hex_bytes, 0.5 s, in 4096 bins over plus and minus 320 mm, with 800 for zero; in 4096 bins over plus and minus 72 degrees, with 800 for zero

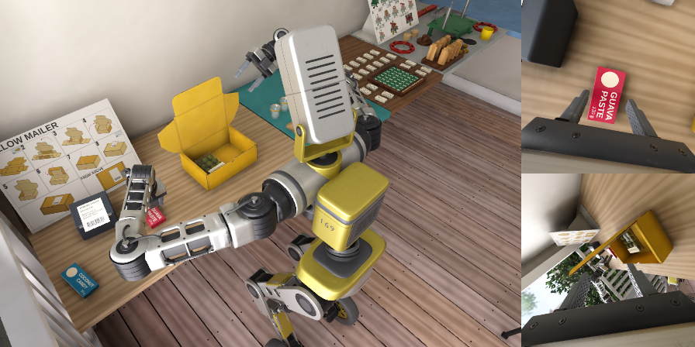R -67 729 1167, -66 53 -54, 63 78 0, 66. L -380 949 754, -16 97 20, 76 0 64, 66. Base. Camera 1773, -1 72 69, 100 1 0

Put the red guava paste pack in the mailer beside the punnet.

80080080080080080065C7D97EB8988038007F2751800800800
